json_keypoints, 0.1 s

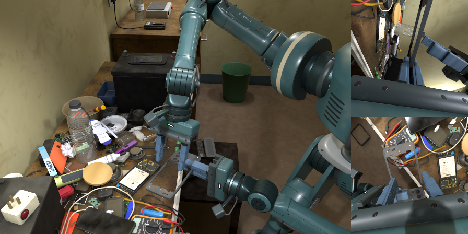R 438 -295 159, 25 8 -96, 34 -94 1, 56. L 390 -285 123, 34 -94 0, 1 1 100, 4. Camera 792 183 704, -51 -65 -57, -78 63 -2
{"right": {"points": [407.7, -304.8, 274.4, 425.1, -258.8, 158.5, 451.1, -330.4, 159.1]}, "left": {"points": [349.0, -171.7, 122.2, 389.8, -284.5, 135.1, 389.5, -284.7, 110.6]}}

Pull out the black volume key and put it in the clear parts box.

{"right": {"points": [384.0, -322.0, 270.6, 418.5, -272.7, 161.0, 442.6, -339.0, 161.4]}, "left": {"points": [348.7, -171.7, 122.4, 389.5, -284.5, 133.1, 389.3, -284.7, 112.8]}}
